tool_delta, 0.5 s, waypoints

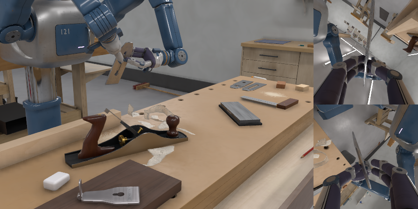R -140 167 1107, 6 50 87, -54 -71 44, 24, tips 0 -21 145, 12 20 146, -12 21 147. L -106 193 1160, -80 -9 -59, 48 50 -72, 0, tips 0 9 144, 12 -6 146, -12 -7 146. Camera 1337, 0 30 95, 100 -1 0

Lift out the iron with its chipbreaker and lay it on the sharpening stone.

R500501468500500500501t500500500i500500500m500500500 L500500501500500500500t500472483i500524486m500526485
